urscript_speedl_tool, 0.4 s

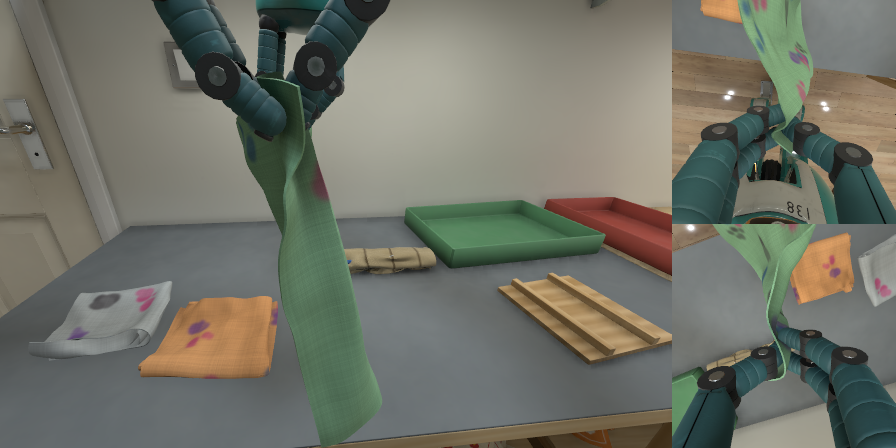R -41 21 330, -7 100 -5, -98 -6 17, 0, tips 0 -3 145, 12 4 147, -12 4 147. L -26 -2 139, 1 100 -2, 99 -1 17, 0, tips 0 5 146, 12 -3 147, -12 -6 148. Base. Head -4 24. Camera 296, 0 41 91, 100 0 0

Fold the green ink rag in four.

speedl(in_tool([0.000, 0.009, -0.014, 0.13, -0.13, -0.17]), a=5) # right
rq_move(255) # right
set_thumb([0.000, 0.000, 0.000]) # right
set_index([0.000, 0.000, 0.000]) # right
set_middle([0.000, 0.000, 0.000]) # right
speedl(in_tool([-0.015, -0.003, 0.034, 0.00, -0.02, -0.03]), a=5) # left
rq_move(255) # left
set_thumb([0.000, 0.000, 0.000]) # left
set_index([0.000, 0.000, 0.000]) # left
set_middle([0.000, 0.000, 0.000]) # left
set_base([0.000, 0.000, 0.000])
set_head([0.00, 0.00])
